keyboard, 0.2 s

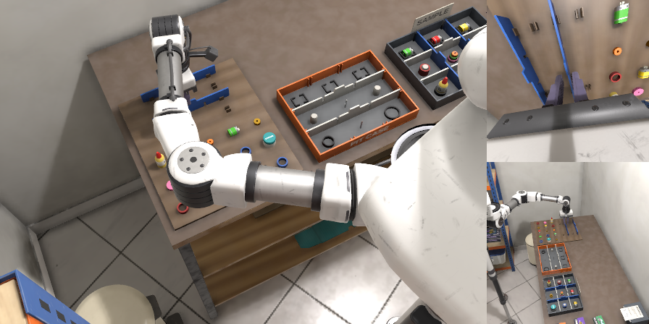R -198 1013 765, 0 100 0, 44 0 -90, 18. Base. Camera 1085, -5 87 50, 100 5 0

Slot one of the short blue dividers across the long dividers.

> d5 f12 w3
